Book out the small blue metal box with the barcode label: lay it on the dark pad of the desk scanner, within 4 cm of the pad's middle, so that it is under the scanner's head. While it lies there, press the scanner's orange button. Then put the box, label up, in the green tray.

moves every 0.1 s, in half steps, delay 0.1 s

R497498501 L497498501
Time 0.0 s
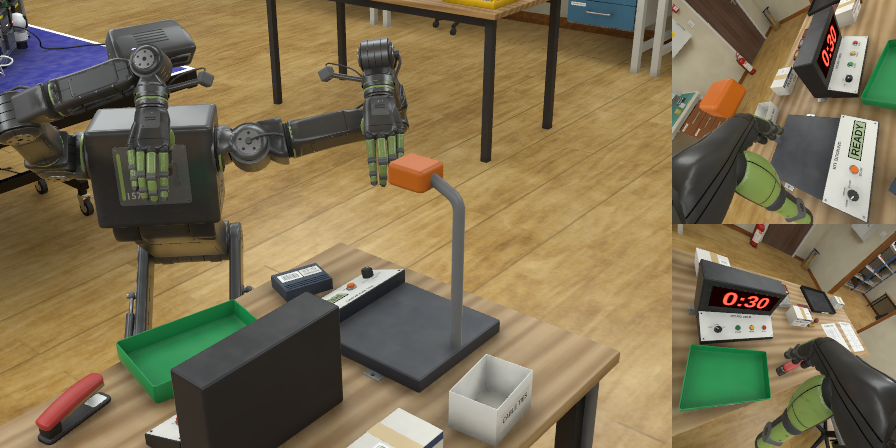C526 R413666633500600500506500400096t515488623i521606624m504606625r487607622l472604602e337641659 L511673658500600501495499600096t515512623i521394624m504394625r487393622l472396602e519675737

R497496501 L497494501
R497488501e504490500 L498486499e500490500
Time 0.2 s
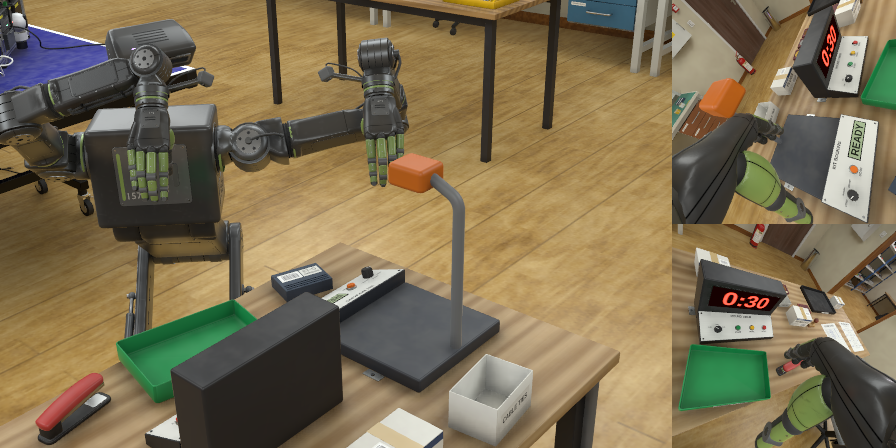C526 R413666633500600500506500400096t515488623i521606624m504606625r487607622l472604602e337641659 L511673658500600501495499600096t515512623i521394624m504394625r487393622l472396602e519675737

R497478501e504478500 L498476499e501482498
R497470501e503468499 L498468499e502476496
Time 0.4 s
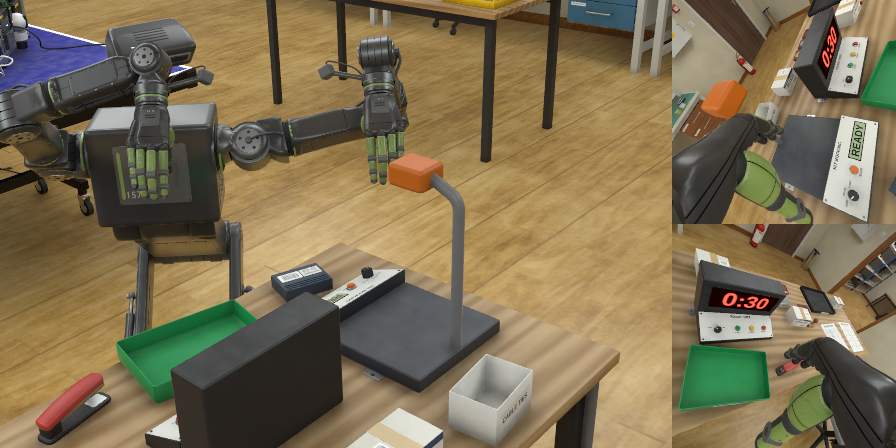C526 R413664634500600500506500400096t515488623i521606624m504606625r487607622l472604602e337640659 L511671658500600501495499600096t515512623i521394624m504394625r487393622l472396602e519673737

R498462499e503462499 L498460499e502466496
R498452499e504456502 L497450501e499454502
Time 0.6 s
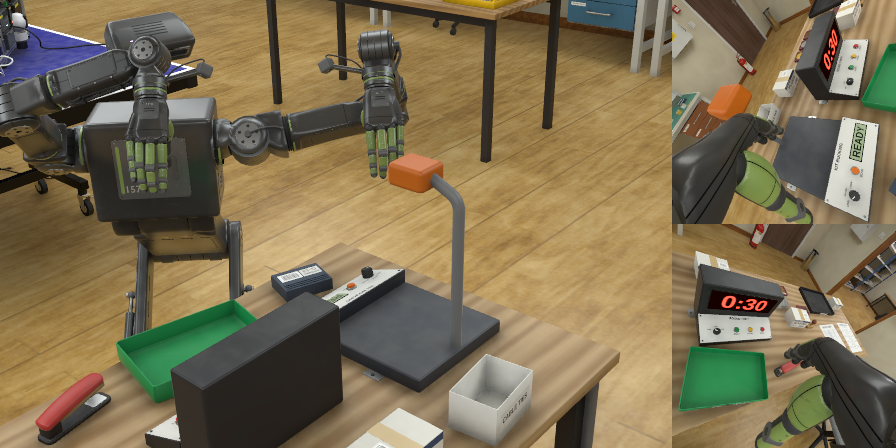C526 R413661634500600500506500400096t515488623i521606624m504606625r487607622l472604602e337637659 L511668658500600501495499600096t515512623i521394624m504394625r487393622l472396602e519670737

R497444501e506452505 L497444501e495440509
R496450503e505456503 L497448501e497448505
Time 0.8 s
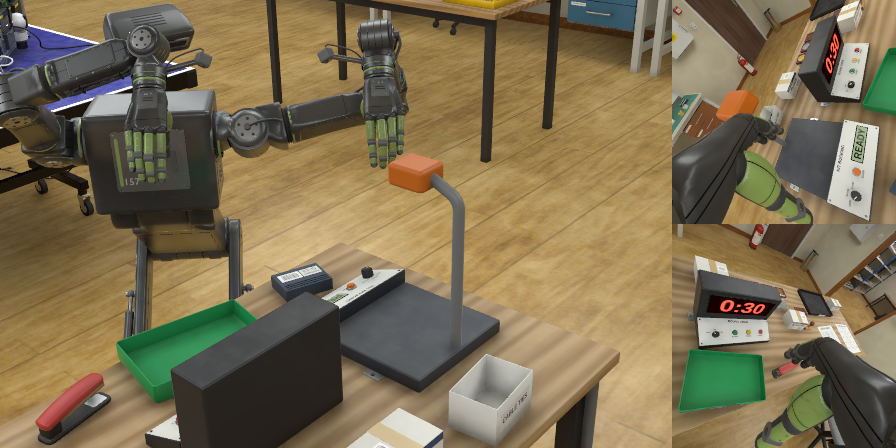C526 R413655633500600500506500400096t515488623i521606624m504606625r487607622l472604602e337632659 L511662658500600501494499600096t515512623i521394624m504394625r487393622l472396602e519665737

R498456504e504458500 L497454501e501460498
R499456502e504456500 L498456499e501460498
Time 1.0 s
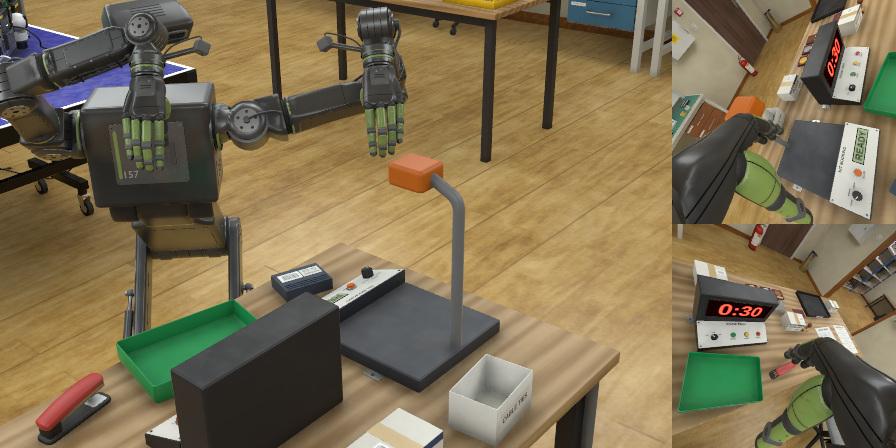C526 R413650634500600500506500400096t515488623i521606624m504606625r487607622l472604602e337627660 L511657659500600501495499600096t515512623i521394624m504394625r487393622l472396602e518658738

R498454499e504456502 L498454499e501458498
R497458501e502458501 L497456501e501462498
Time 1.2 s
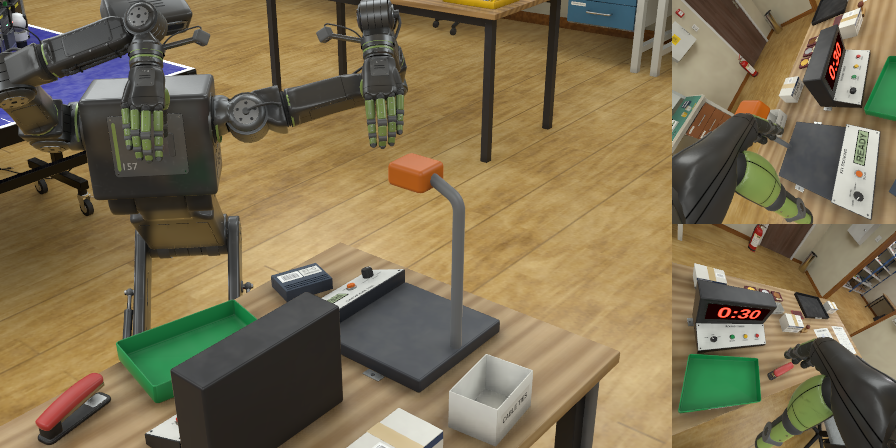C526 R413644633500600500506500400096t515488623i521606624m504606625r487607622l472604602e337620660 L512651658500600501495499600096t515512623i521394624m504394625r487393622l472396602e518651738

R497458501e502458501 L497456501e501462498
R497456501e504458500 L497454501e501460498
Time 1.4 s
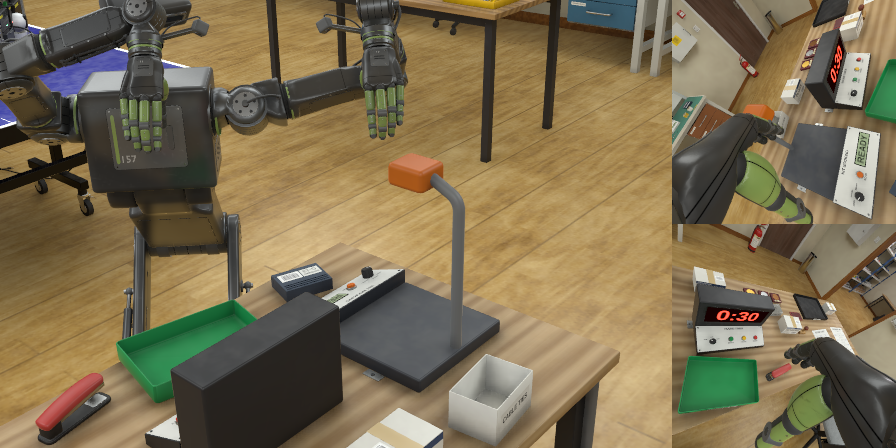C526 R413640633500600500506500400096t515488623i521606624m504606625r487607622l472604602e337616660 L511647658500600501495499600096t515512623i521394624m504394625r487393622l472396602e518647738

R497458501e503458499 L497456501e502462496
R497458501e503458499 L497456501e502462496
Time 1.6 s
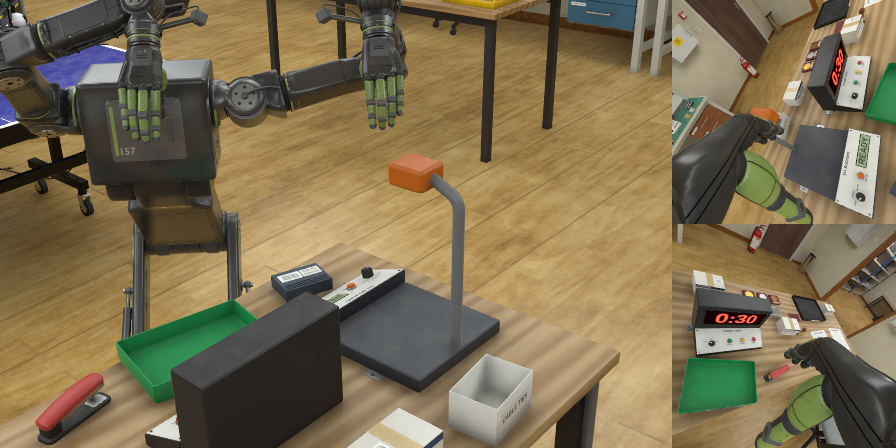C526 R413636633500600500506500400096t515488623i521606624m504606625r487607622l472604602e337613660 L511643658500600501495499600096t515512623i521394624m504394625r487393622l472396602e518645738

R497456501e504456502 L497454501e501460498
R496454503e504458502 L497454501e500458500
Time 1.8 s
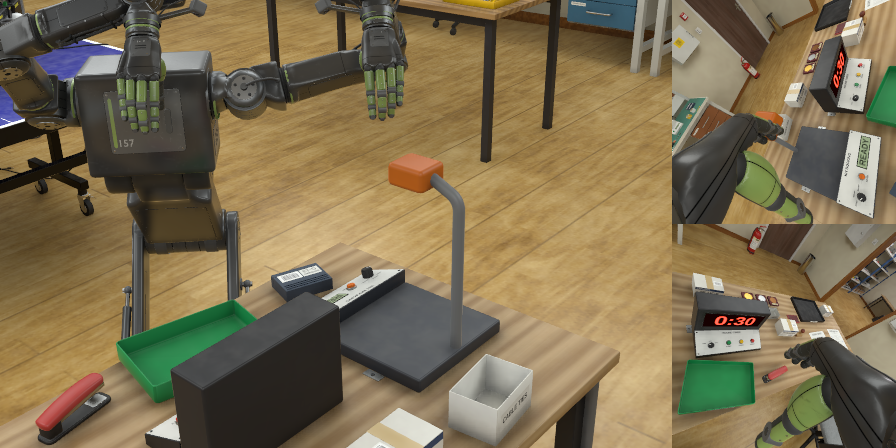C526 R413632633500600500506500400096t515488623i521606624m504606625r487607622l472604602e337609660 L511639658500600501495499600096t515512623i521394624m504394625r487393622l472396602e518640738

R496454503e504458500 L497454501e500458500
R497458501e504458500 L497456501e501462498
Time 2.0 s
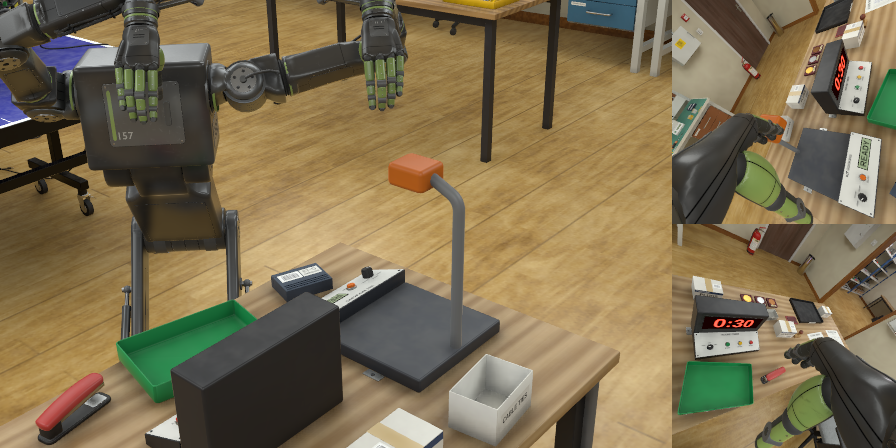C526 R413627633500600500506500400096t515488623i521606624m504606625r487607622l472604602e337604660 L511634658500600501495499600096t515512623i521394624m504394625r487393622l472396602e518635738

R499460502e504458500 L497458501e502466496
R498456504e504458500 L497456501e501462498
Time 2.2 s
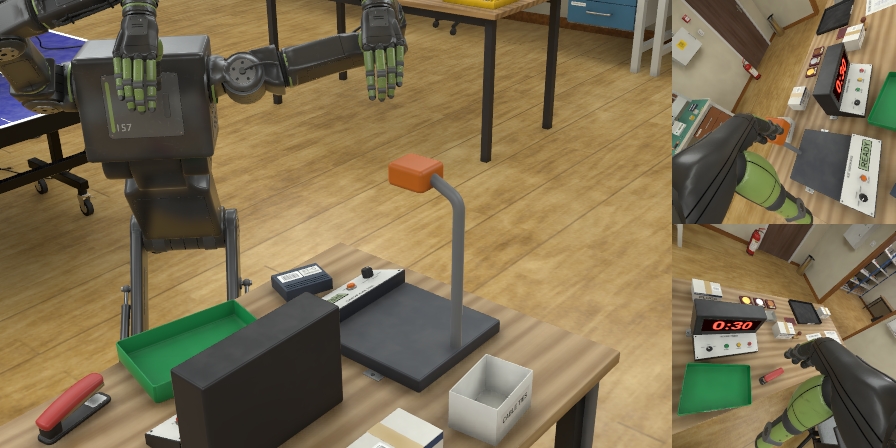C526 R413623633500600500506500400096t515488623i521606624m504606625r487607622l472604602e337600660 L511630658500600501494499600096t515512623i521394624m504394625r487393622l472396602e518631738

R496456503e504458500 L497456501e501462498
R496458503e503460499 L496456503e501464498
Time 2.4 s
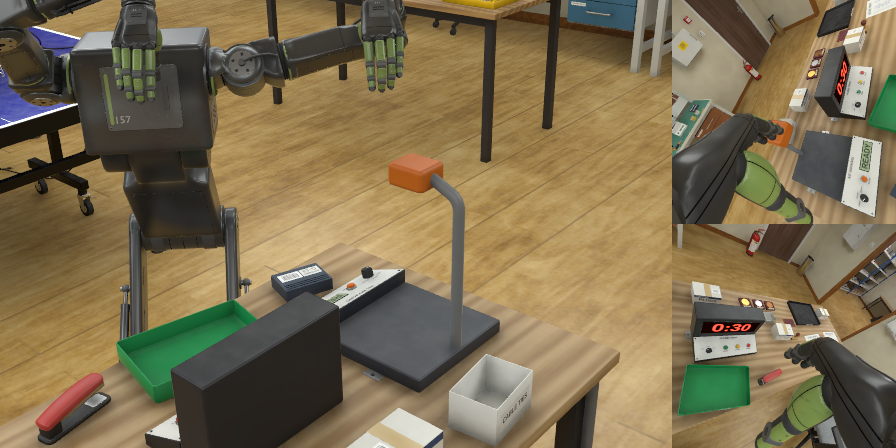C526 R413618633500600500506500400096t515488623i521606624m504606625r487607622l472604602e337595660 L511625658500600501494499600096t515512623i521394624m504394625r487393622l472396602e518626738

R496460503e503460499 L496458503e502466496
R496462503e503460499 L496460503e503472495
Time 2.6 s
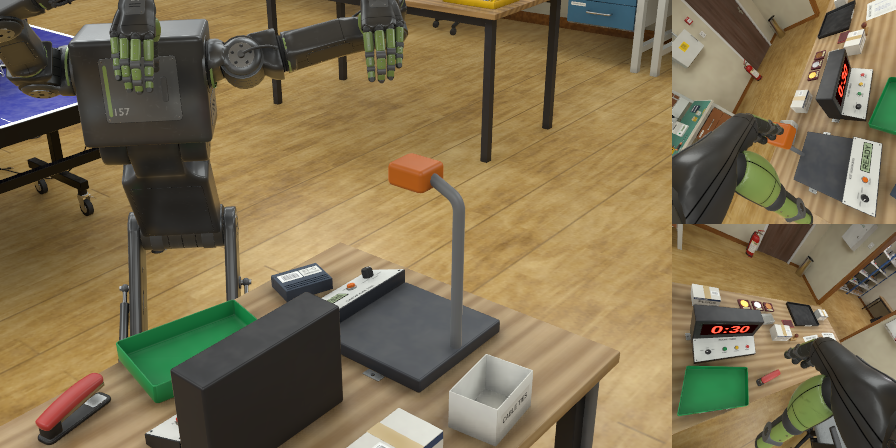C526 R413614633500600500506500400096t515488623i521606624m504606625r487607622l472604602e337591660 L511621658500600501494499600096t515512623i521394624m504394625r487393622l472396602e518622738

R496470503e501464498 L497470501e506484489
R499480502e503476499 L499480502e504490493
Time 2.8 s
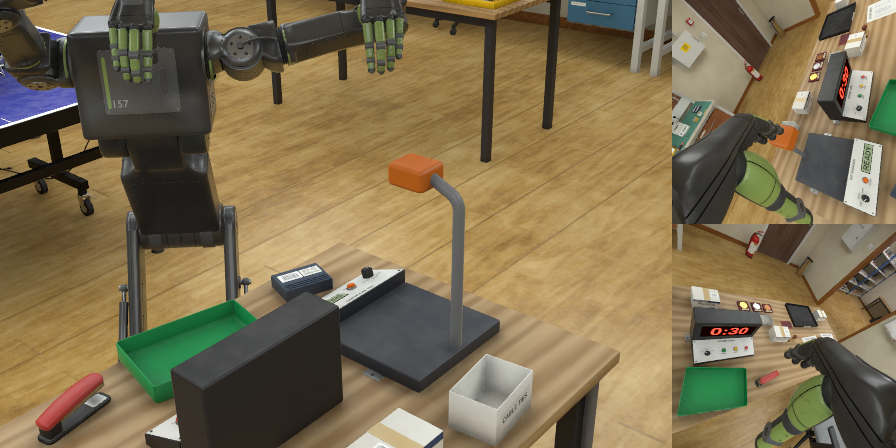C526 R413610633500600500506500400096t515488623i521606624m504606625r487607622l472604602e337586660 L511617658500600501494499600096t515512623i521394624m504394625r487393622l472396602e519618737

R499490502 L498490504e502498496
hold
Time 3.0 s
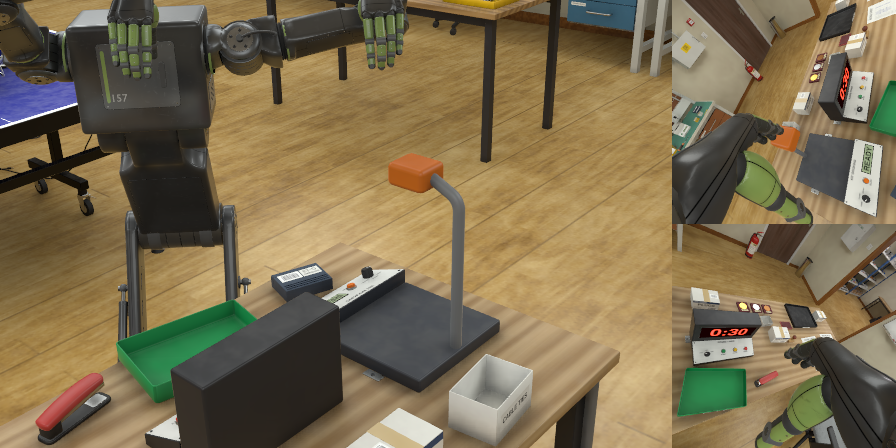C526 R413609633500600500506500400096t515488623i521606624m504606625r487607622l472604602e337583659 L512616658500600501494499600096t515512623i521394624m504394625r487393622l472396602e519617736

hold
L496494503
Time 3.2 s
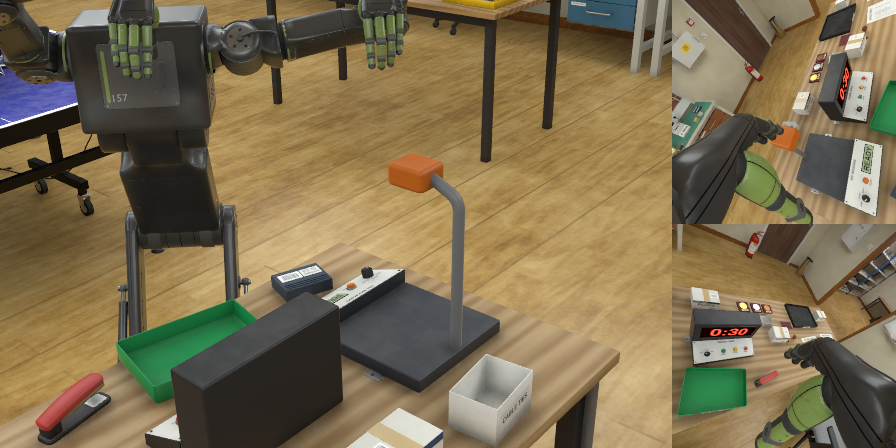C526 R413609633500600500506500400096t515488623i521606624m504606625r487607622l472604602e337583659 L511616658500600501495499600096t515512623i521394624m504394625r487393622l472396602e519617736

hold
L496498503
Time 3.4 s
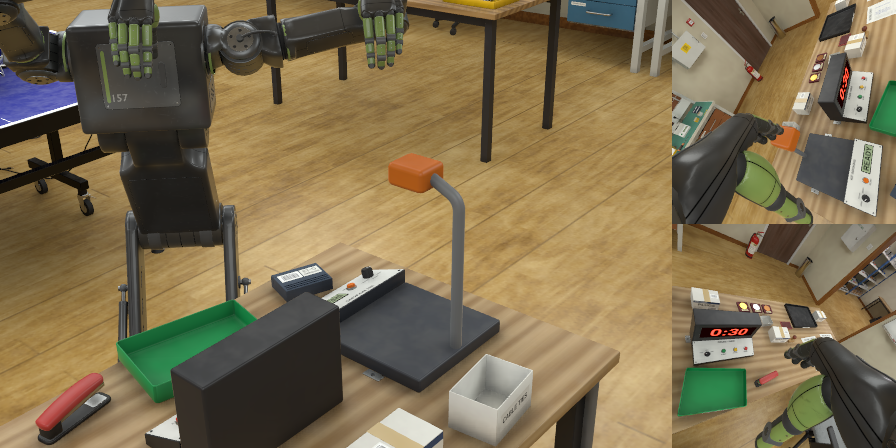C526 R413608633500600500506500400096t515488623i521606624m504606625r487607622l472604602e337583659 L511615658500600501495499600096t515512623i521394624m504394625r487393622l472396602e519617737

L495510502
L491524500500498500500e510580438
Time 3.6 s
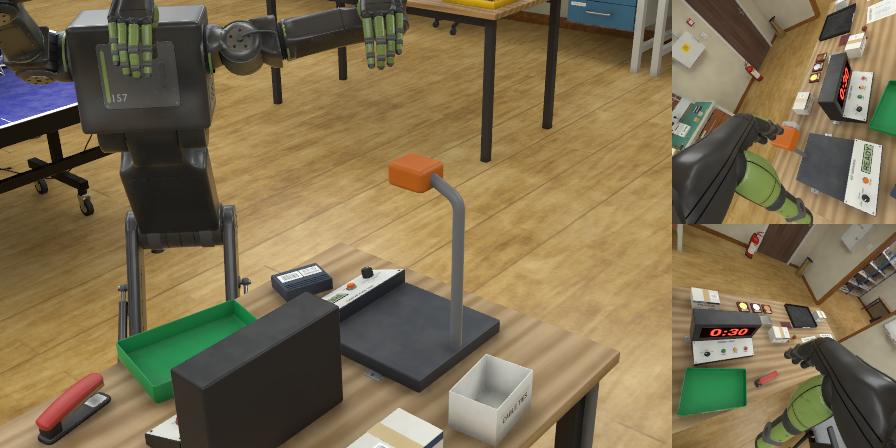C526 R413608633500600500506500400096t515488623i521606624m504606625r487607622l472604602e337583659 L511616658500600501494499600096t515512623i521394624m504394625r487393622l472396602e519619735

L485540499e504618398
L483556498500496500500e493612415
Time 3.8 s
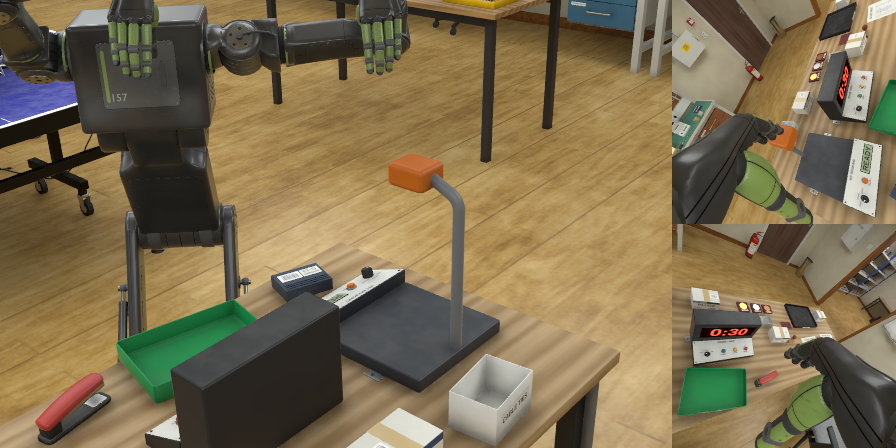C526 R413608633500600500506500400096t515488623i521606624m504606625r487607622l472604602e337583659 L510619658500600501494499600096t515512623i521394624m504394625r487393622l472396602e520625731

L479566498501494498500e488590462
L475582500501490498500e485584494
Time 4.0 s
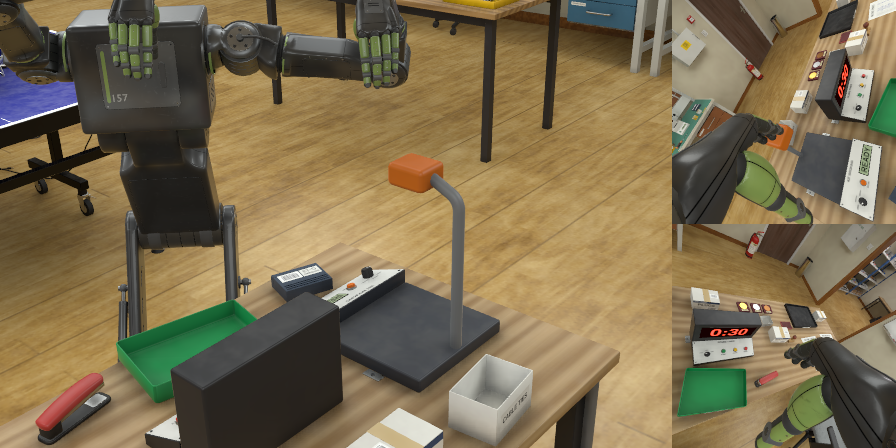C526 R413609633500600501506501400096t515488623i521606624m504606625r487607622l472604602e337583659 L509626657499600501492499600096t515512623i521394624m504394625r487393622l472396602e520638721

L470594500500490500500e482586513
L469602499500490500500e481580533
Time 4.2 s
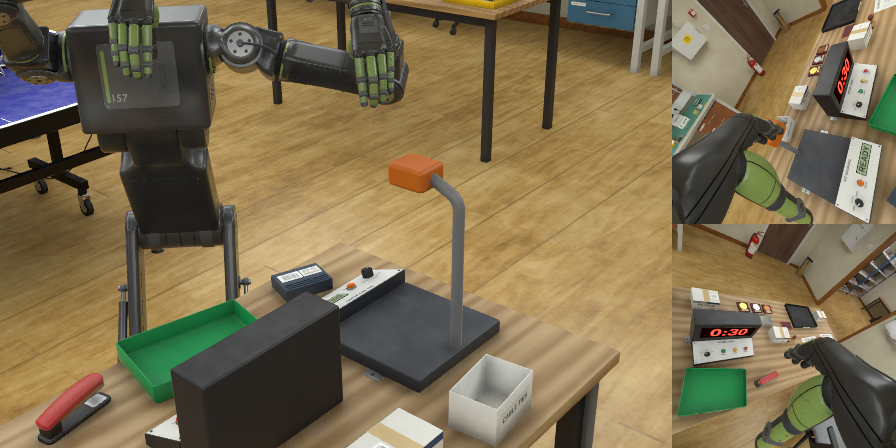C526 R413608633500600500506500400096t515488623i521606624m504606625r487607622l472604602e337583659 L506636657500600501488499599096t515512623i521394624m504394625r487393622l472396602e518646720

L470602498500488500500e481566549
L471602496500486500500e482548556
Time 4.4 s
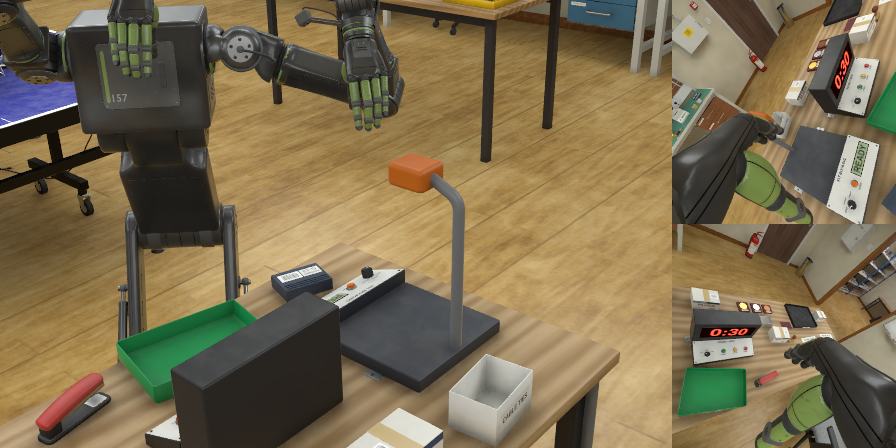C526 R413608633500600500506500400096t515488623i521606624m504606625r487607622l472604602e337583659 L503647657500600500484500599096t515512623i521394624m504394625r487393622l472396602e516655723

L471602496500488500500e478548554
L470604498500488500500
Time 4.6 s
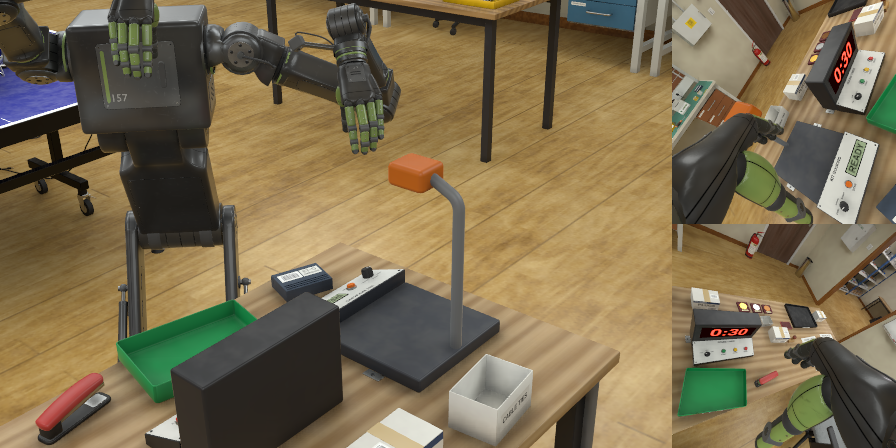C526 R413608633500600500506500400096t515488623i521606624m504606625r487607622l472604602e337583659 L499662656500600500478500597096t515512623i521394624m504394625r487393622l472396602e513664732

L470604498500486500500
L469602495500486500500
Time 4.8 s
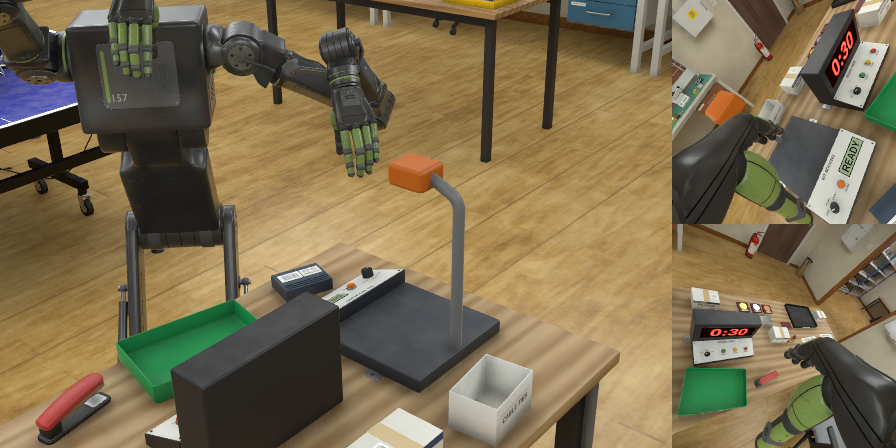C526 R413608633500600500506500400096t515488623i521606624m504606625r487607622l472604602e337583659 L496673655500600500472500596096t515512623i521394624m504394625r487393622l472396602e509671736

L469602495500486500500
L470602498500488500500
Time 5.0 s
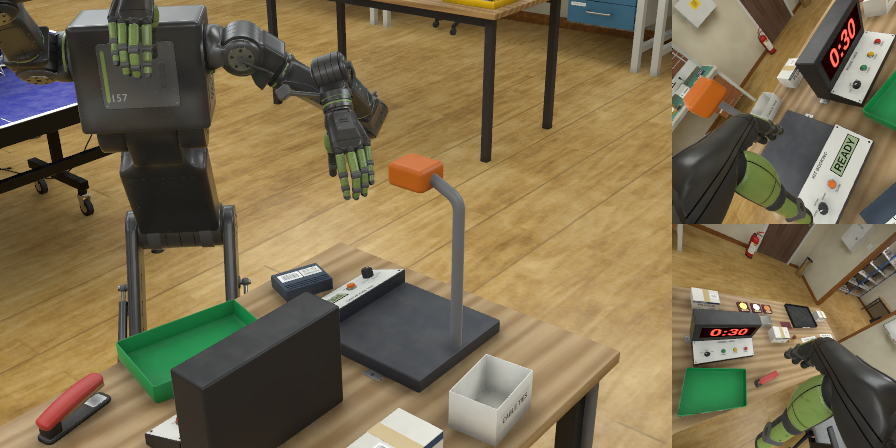C526 R413608633500600500506500400096t515488623i521606624m504606625r487607622l472604602e337583659 L494682655500600501469499595096t515512623i521394624m504394625r487393622l472396602e507674737

L470602498498488499500
L468602501498486499500
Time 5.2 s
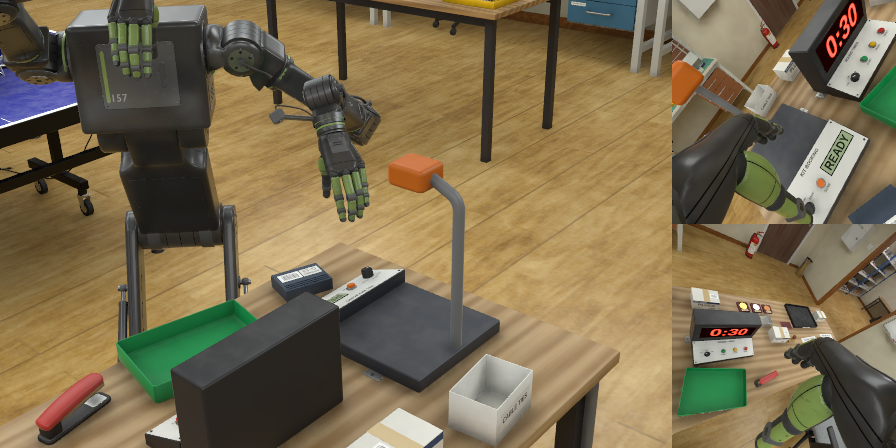C526 R413608633500600500506500400096t515488623i521606624m504606625r487607622l472604602e337583659 L491693654500600501464499593096t515512623i521394624m504394625r487393622l472396602e502679741

L466600509500488500500
L459594522500490500500
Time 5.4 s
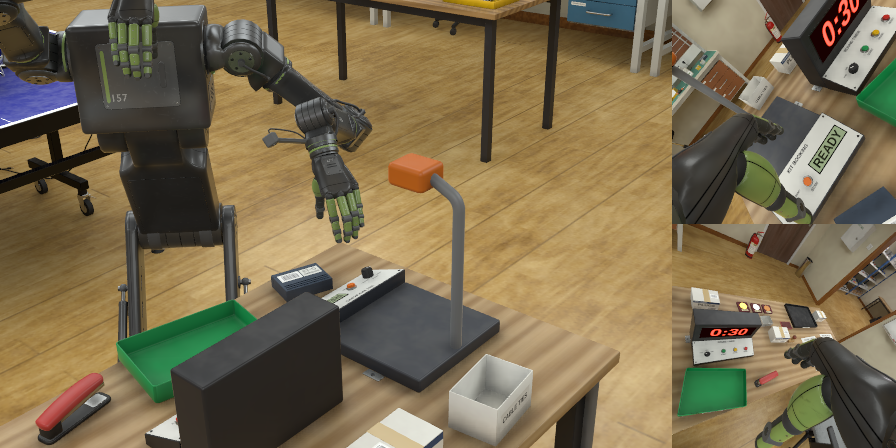C526 R413608633500600500506500400096t515488623i521606624m504606625r487607622l472604602e337583659 L487705655500600500460500591096t515512623i521394624m504394625r487393622l472396602e497684744

L452586536498490499500
L448572552498490499500e442518567
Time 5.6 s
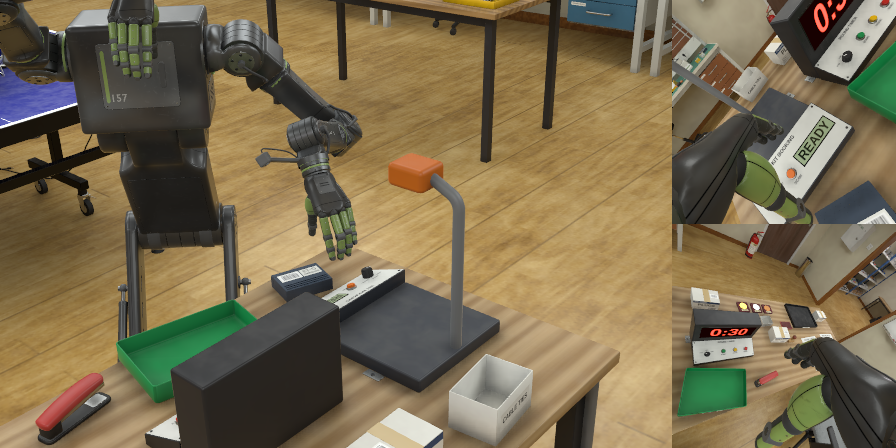C526 R413608633500600500506500400096t515488623i521606624m504606625r487607622l472604602e337583659 L483715657500600501456500590096t515512623i521394624m504394625r487393622l472396602e491688749

L446560560500492500500e445508570
L452546556e452500565
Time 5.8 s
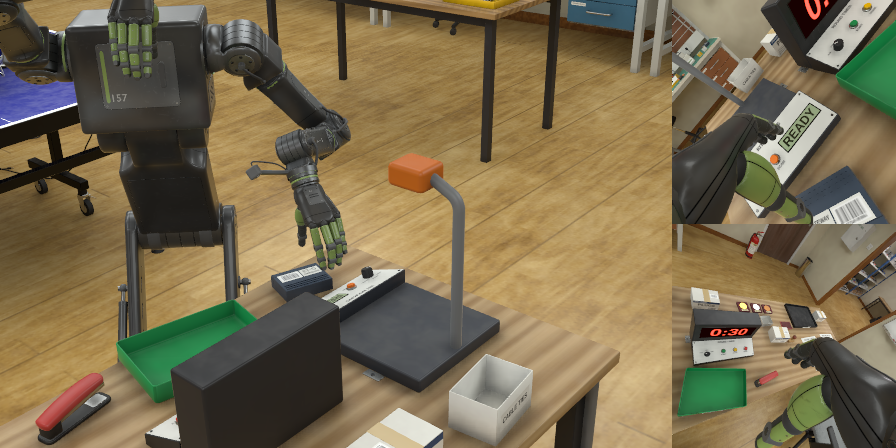C526 R413608633500600500506500400096t515488623i521606624m504606625r487607622l472604602e337583659 L476724665500600500453500588096t515512623i521394624m504394625r487393622l472396602e482690760

L461534549e462494555
L472522535
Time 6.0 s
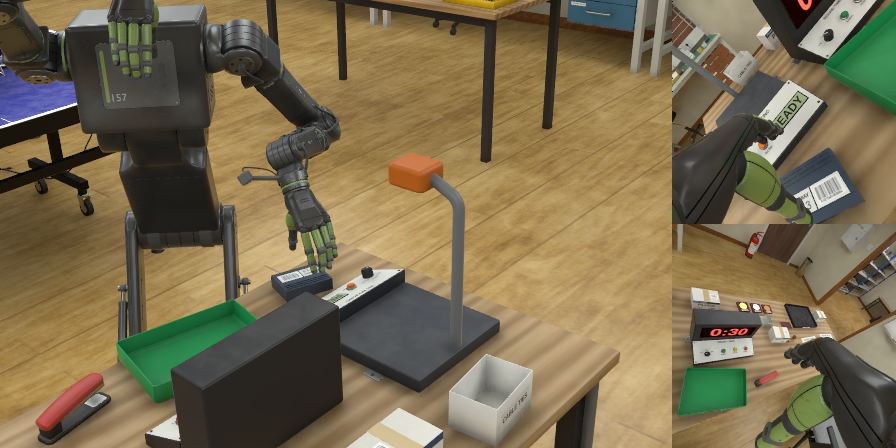C526 R413608633500600500506500400096t515488623i521606624m504606625r487607622l472604602e337583659 L472728670501600500452500588096t515512623i521394624m504394625r487393622l472396602e477690766

L482512522
L493504510
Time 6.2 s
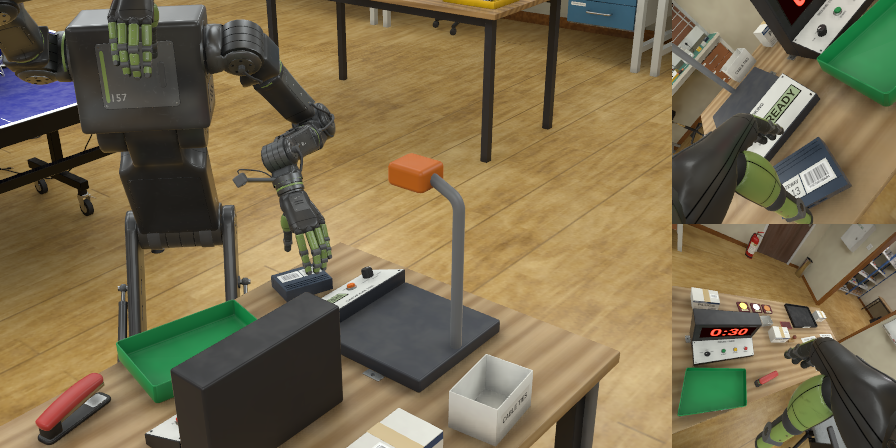C526 R413608633500600500506500400096t515488623i521606624m504606625r487607622l472604602e337583659 L470730672501600500452500588096t515512623i521394624m504394625r487393622l472396602e476690768

L496500503
hold
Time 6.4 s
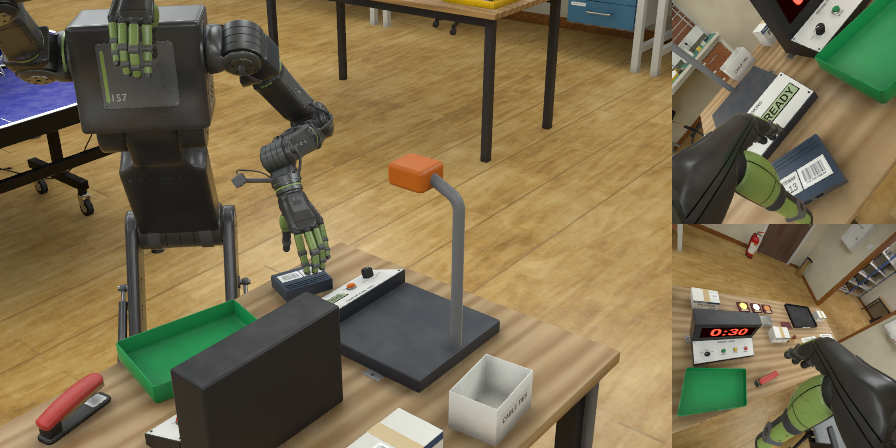C526 R413608633500600500506500400096t515488623i521606624m504606625r487607622l472604602e337583659 L469730673500600500452500588096t515512623i521394624m504394625r487393622l472396602e475689769

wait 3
L497496501
hold
hold
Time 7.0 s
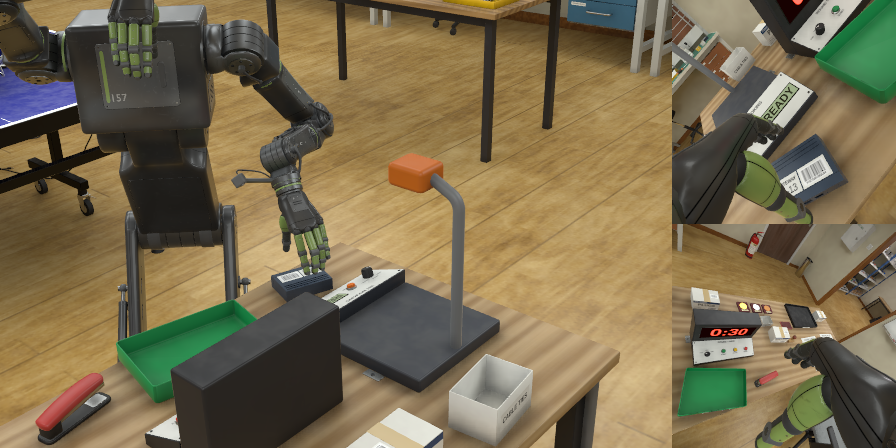C526 R413608633500600500506500400096t515488623i521606624m504606625r487607622l472604602e337583659 L469730673500600500452500588096t515512623i521394624m504394625r487393622l472396602e475689769

hold
L499508502
L499518502t500497501i500504501m500504500r500504500l500503502
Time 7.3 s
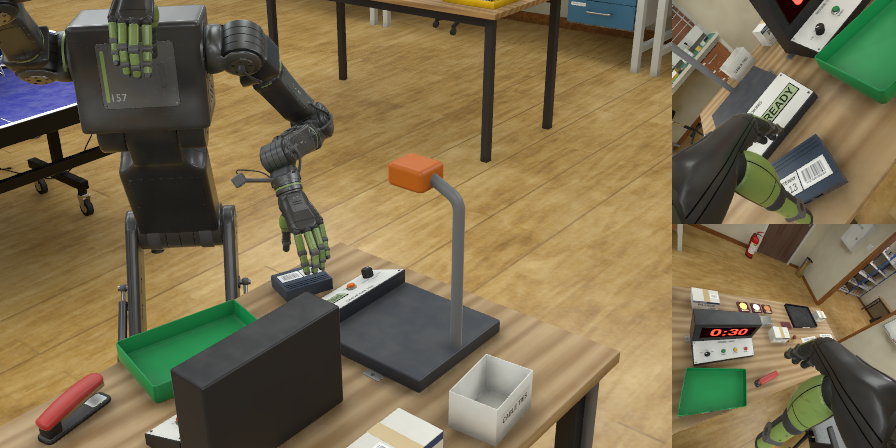C526 R413608633500600500506500400096t515488623i521606624m504606625r487607622l472604602e337583659 L469730673500600500452500588096t515512623i521394624m504394625r487393622l472396602e475689769

L499532502499498502500t500489503i500506502m500503501
L500542500t500497501i500502501m500503500l500502501
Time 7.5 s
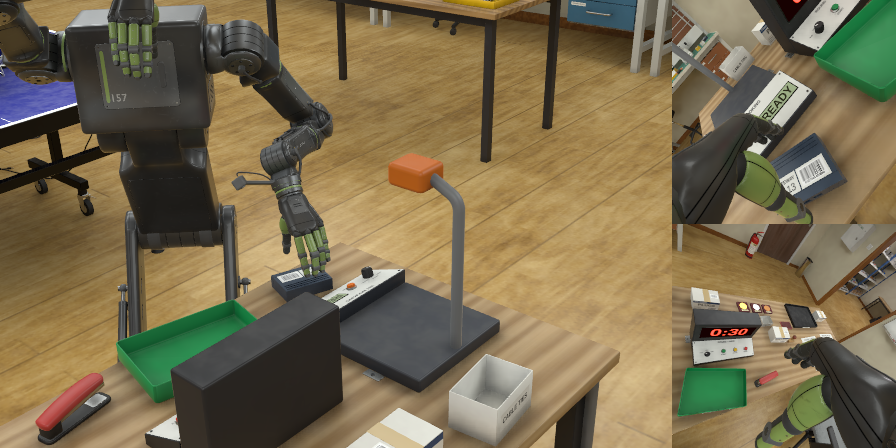C526 R413608633500600500506500400096t515488623i521606624m504606625r487607622l472604602e337583659 L469733673500600500452500588096t515510624i521397625m504396625r488396622l472397603e474690770

L500540500t500487503i500507502m500504500
L499532502498500499500t500503499i500499500m500501500
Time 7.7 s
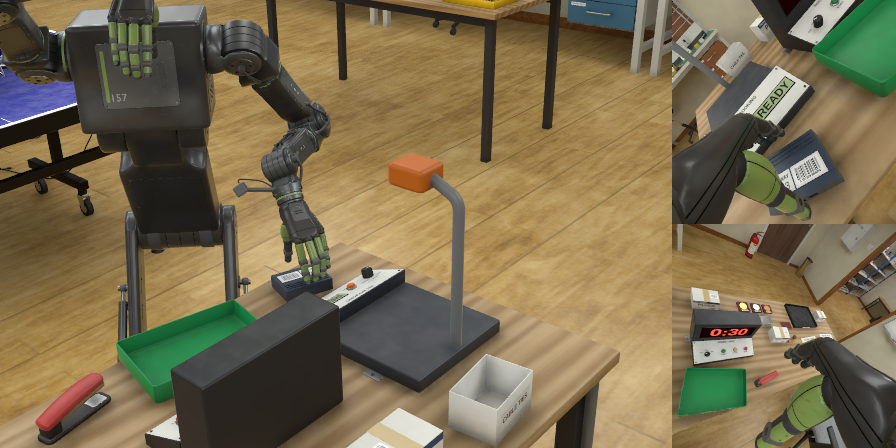C526 R413608633500600500506500400096t515488623i521606624m504606625r487607622l472604602e337583659 L469737673500600500452500588093t515505625i521399626m504397626r488397622l472399604e473690770

L499522502
L497514501m500499500
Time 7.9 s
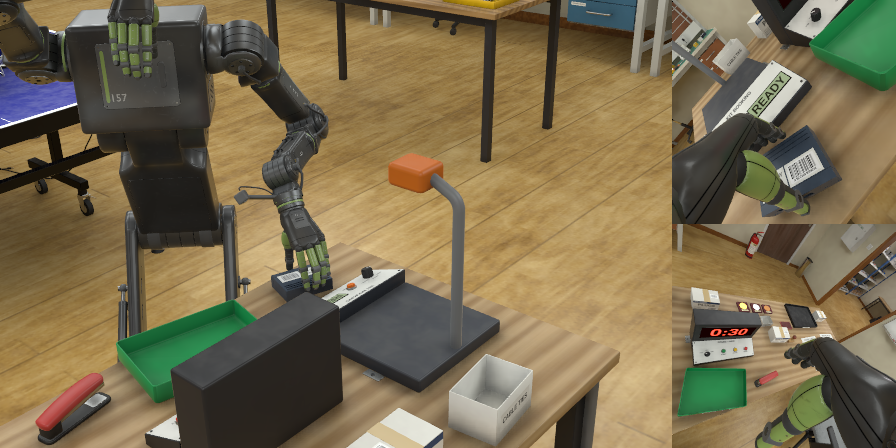C526 R413608633500600500506500400096t515488623i521606624m504606625r487607622l472604602e337583659 L470741673500600500452500588086t515501626i521402627m504399626r488397622l472400605e472690770

L497506501
hold
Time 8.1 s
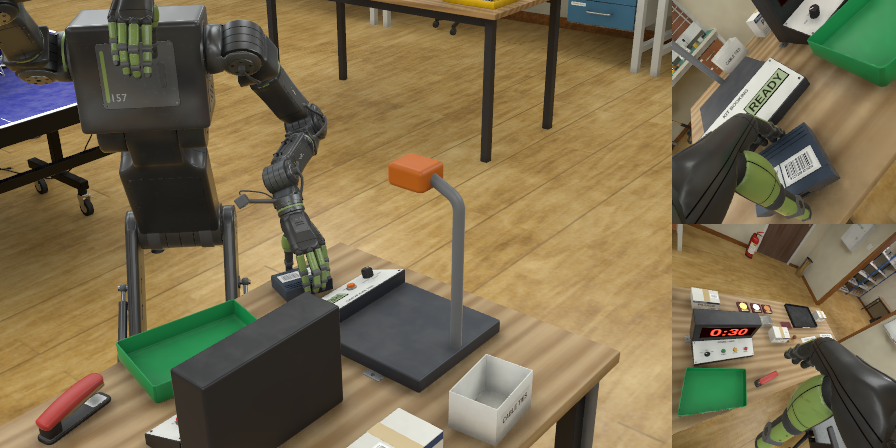C526 R413608633500600500506500400096t515488623i521606624m504606625r487607622l472604602e337583659 L469743673500600500452500588094t515507624i521399626m504398626r488397622l472400605e471691770

hold
Lt500493501i500502500m500505500r500506500l500505502
Lt500487501i500509500m500511500r500512500
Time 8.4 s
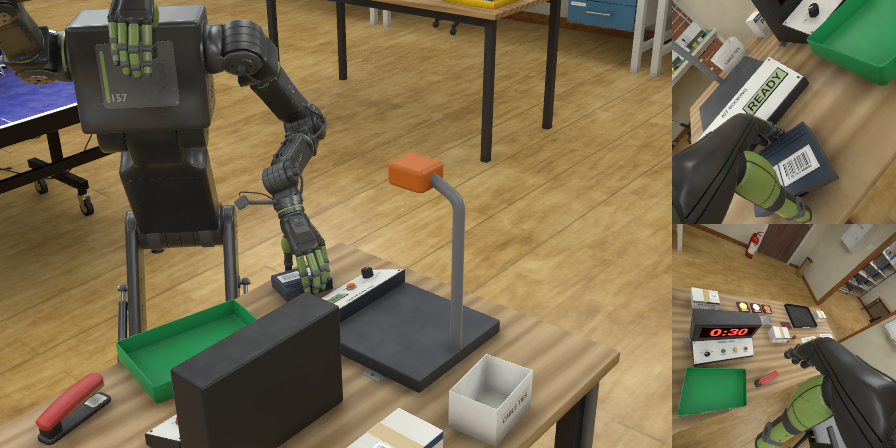C526 R413608633500600500506500400096t515488623i521606624m504606625r487607622l472604602e337583659 L469743673500600500452500588095t515508624i521399626m504398626r488397622l472400605e471691771

Lt500488500i500506500m500511500r500512500l500505502
Lt500499501i500496499m500498500r500499500l499496498
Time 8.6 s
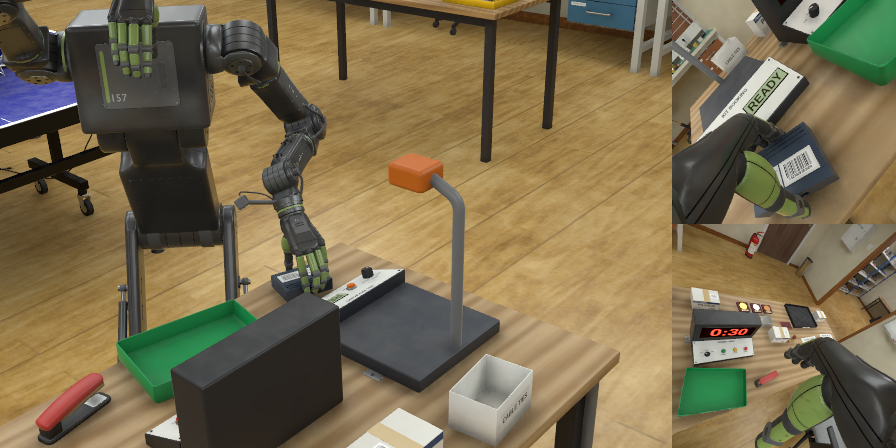C526 R413608633500600500506500400096t515488623i521606624m504606625r487607622l472604602e337583659 L469743673500600500452500588083t515501625i521403627m504403626r488403622l473407608e471691771

L499496502t500497501i500495500m500495500r500496500
L499488502t500490500i500501500m500502499r500501500l499497499
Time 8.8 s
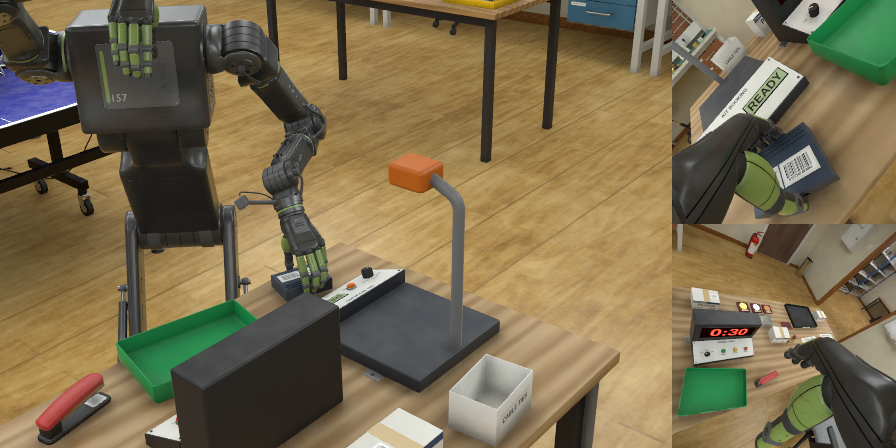C526 R413608633500600500506500400096t515488623i521606624m504606625r487607622l472604602e337583659 L469743673500600500452500588080t515500625i521404626m504406626r487407622l473409608e471691771

L499478502t500488500i500508501m500505500r500501500l499500500
L498468499t500490499m500505500r500502500
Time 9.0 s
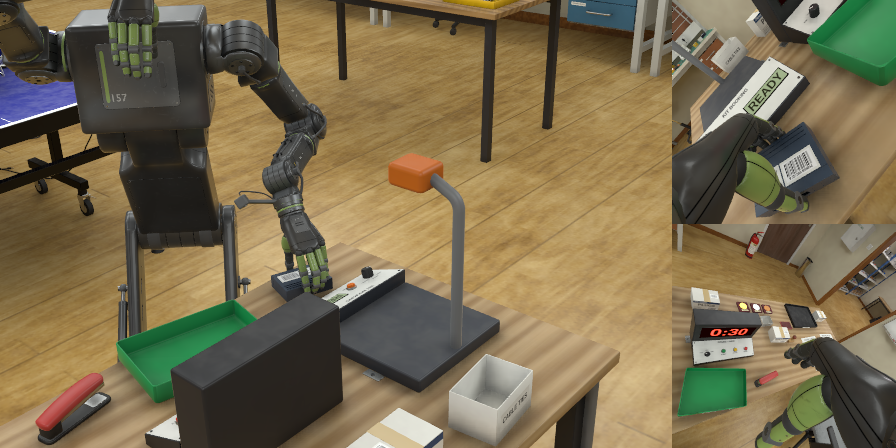C526 R413608633500600500506500400096t515488623i521606624m504606625r487607622l472604602e337583659 L469742673500600499452500588077t516496625i521403627m504404625r487405622l473407608e471690771

L498460499t500489500m500505500r500502500e518494496
L497462501t500488500i500505500
